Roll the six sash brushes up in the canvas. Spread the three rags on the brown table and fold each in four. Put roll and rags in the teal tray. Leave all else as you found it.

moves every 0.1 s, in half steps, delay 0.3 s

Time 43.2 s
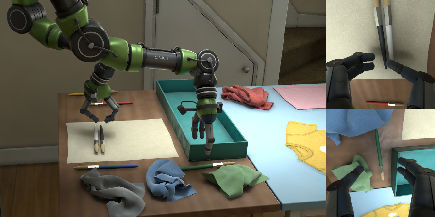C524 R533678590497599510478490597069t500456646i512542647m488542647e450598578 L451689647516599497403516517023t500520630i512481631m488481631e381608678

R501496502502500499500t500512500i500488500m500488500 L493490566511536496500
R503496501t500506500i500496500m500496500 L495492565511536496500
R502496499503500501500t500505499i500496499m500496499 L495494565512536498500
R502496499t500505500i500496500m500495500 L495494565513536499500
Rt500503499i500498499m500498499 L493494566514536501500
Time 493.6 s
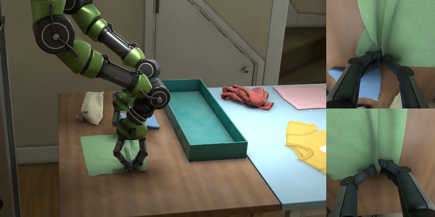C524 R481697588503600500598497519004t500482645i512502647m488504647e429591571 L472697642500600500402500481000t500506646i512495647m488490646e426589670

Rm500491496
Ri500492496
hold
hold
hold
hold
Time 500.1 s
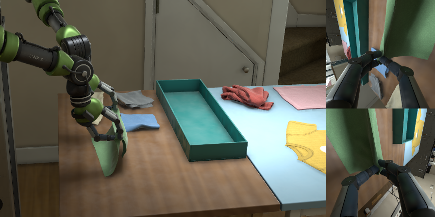C524 R469672586571569513568428513000t500488643i512501645m488503646e382575539 L460673639571570514432572486000t500506646i512494647m488492646e390587701

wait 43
R499504498 L500506500
R499510498 L500512500
R499520498 L498520501
R499526498 L498524501
R497530499 L497528502
R495530498 L494528501
R493530499 L491528500
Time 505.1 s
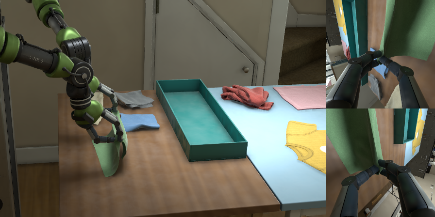C524 R469675586571569514568428513000t500488643i512501645m488503646e383576540 L460675639571570514432572486000t500506646i512494647m488492646e391588700

R489528497499500503500 L488528500499500503500
R486528496 L486528499500500504500
R485526497500500504500 L484526500500500504500
R482526496498500505500 L483524498500500504500
R482524496498500505500 L481522499498500505500
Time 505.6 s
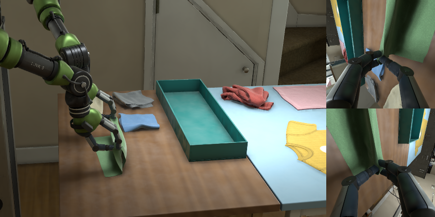C524 R468681586571570513568428513000t500488643i512501645m488503646e385577540 L458682639570570514431571486000t500506646i512494647m488492646e393588699

R479522496498500505500 L480522497498500505500
R479522496498498505500 L478522498498500505500
R476522495498500505500 L477520497499500507500
R477520497499500507500 L477520499499500507500
R476518495499500507500 L476520498498500508500
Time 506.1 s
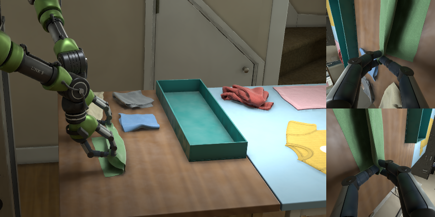C524 R464687585568572513571431514000t500488643i512501645m488503646e388578539 L454687638568572513429569486000t500506646i512494647m488492646e394589698

R476518495498500508500 L477518497498500508500
R475518496498500508500 L476518498498500508500
R475518496498500508500 L476516498499500510500
R479514496498500508500 L480514497
R484510495499500507500 L485510497499500507500
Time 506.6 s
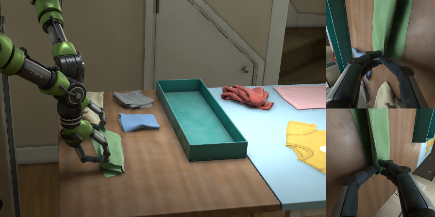C524 R459691584564576512574435514000t500488643i512501645m488503646e391578536 L449691637564576512425565485000t500506646i512494647m488492646e395589697

R490506499 L491506500
R493504499499500503500
hold
hold
hold
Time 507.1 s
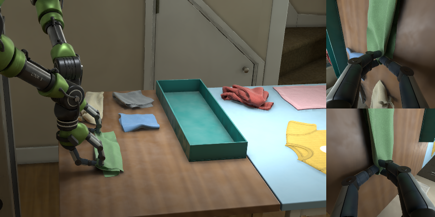C524 R455693583561578512577438514000t500488643i512501645m488503646e392578535 L446693637561579512423562485000t500506646i512494647m488492646e396589697

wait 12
R505498502 L505500502
R513498502 L514500504
R521498504499500503500 L522500506499500503500
R525498504 L529498507
R529498507500500504500 L533498509499500503500
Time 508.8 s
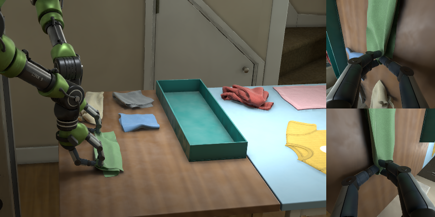C524 R456693583561579512577438515000t500488643i512501645m488503646e392579536 L447693637560579512423562485000t500506646i512494647m488492646e396589697

R532498507498500505500 L535498510500500504500
R533500506498500505500 L535500510498500505500
R532500505498500505500 L536500507498500505500
R532500505498500505500 L536500507498500505500
R531500506498500505500 L536500507500500504500
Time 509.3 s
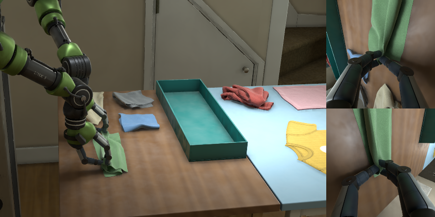C524 R462693585558580511579441515000t500488643i512501645m488503646e389581547 L453693638558581511421559484000t500506646i512494647m488492646e394590693

R531500506498500508500 L534500508499500507500
R531500506498500508500 L534500508499500507500
R533500506498500508500 L536500507499500507500
R532502505498500508500 L537500509499500507500
R533502506498500508500 L537500509499500510500
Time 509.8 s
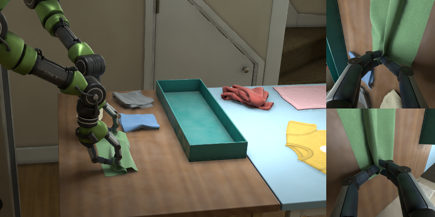C524 R469693586554583510582445516000t500488643i512501645m488503646e393584554 L461693640554584510418555484000t500506646i512494647m488492646e395590688

R532502505499500510500 L536502507499500510500
R532500507499500510500 L534502508499500510500
R531500506499500510500 L536502507499500510500
R531502506497500511500 L535502510499500510500
R531502506497500511500 L534502508499500510500
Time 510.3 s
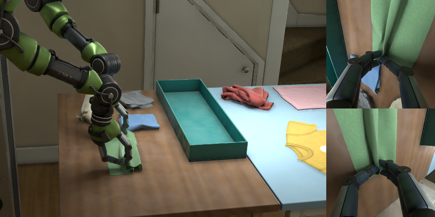C524 R476694587548587510585451516000t500488643i512501645m488503646e399587559 L469693641548587509414549483000t500506646i512494647m488492646e399591682

R528502505499500510500 L529502507499500510500
R520500503498500508500 L522502506
R512500500 L514500504500500504500
L504500503
hold
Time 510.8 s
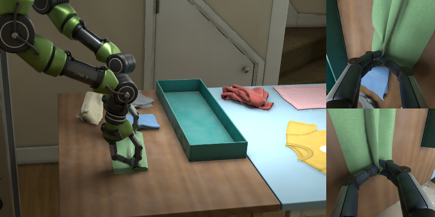C524 R483694589541591508589458517000t500488643i512501645m488503646e407589563 L477694643541591507411542483000t500506646i512494647m488492646e406591678

hold
hold
hold
R498492501500500496500 L498492501500500496500
R500482500502500492500 L497482502502498492500
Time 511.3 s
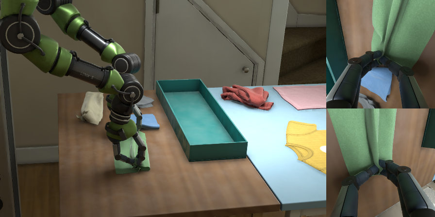C524 R484694589540591508590459517000t500488643i512501645m488503646e409590564 L478694643540592507410540483000t500506646i512494647m488492646e407591677

R500470500503500485500 L496472500503500485500
R499462498504500479500 L496462500504500479500
R499458498504500475500 L496458500506500474500
R500456500505500472500 L497456502507500471500
R503458501506500467500 L497458502507500468500
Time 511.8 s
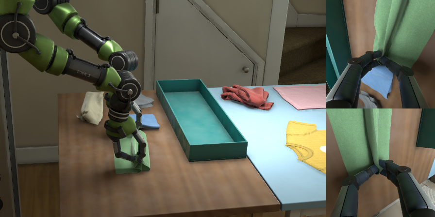C524 R484690589547588509586452516000t500488643i512501645m488503646e404588562 L478690643546588509413547483000t500506646i512494647m488492646e402591680

R503458498505500465500 L499458503505500465500
R505458497506500462500 L499458503506500462500
R506458499508500461500 L500458504508500461500
R506458499509500458500 L502458503507500459500
R503460498509500458500 L502460503509500458500
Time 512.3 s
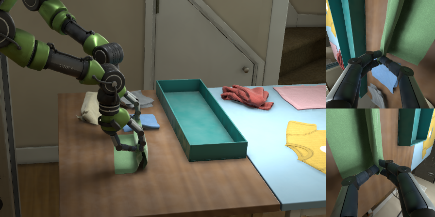C524 R486681589566574512573433514000t500488643i512501646m488503646e393584556 L479680643566574513427567486000t500506646i512494647m488492646e394590687

R505460497508500457500 L502462503509500458500
R506462499508500457500 L502464503509500458500
R508466498508498457500 L503466505508500457500
R506468499507498459500 L503470505507500459500
R506472499508500466500 L503474505505500465500
